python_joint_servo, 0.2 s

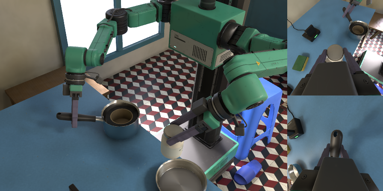R joints 91 16 -91 58 90 -61 69, 675 -42 59, 37 31 -88, -36 -82 -44, 31. L joints -44 113 55 85 135 -67 -44, 554 302 195, 40 -56 -72, -81 -58 0, 55. Torso joints 599. Camera 976 639 754, -53 -57 -63, -74 67 1
right.servo_j([1.581, 0.275, -1.588, 1.005, 1.567, -1.061, 1.198])
right.gripper.move(0.031)
left.servo_j([-0.773, 1.967, 0.967, 1.475, 2.351, -1.170, -0.774])
left.gripper.move(0.055)
torso.move(0.599)

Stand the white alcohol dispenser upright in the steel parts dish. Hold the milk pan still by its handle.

right.servo_j([1.581, 0.275, -1.589, 1.007, 1.566, -1.062, 1.200])
right.gripper.move(0.000)
left.servo_j([-0.837, 1.946, 0.955, 1.378, 2.363, -1.171, -0.881])
left.gripper.move(0.052)
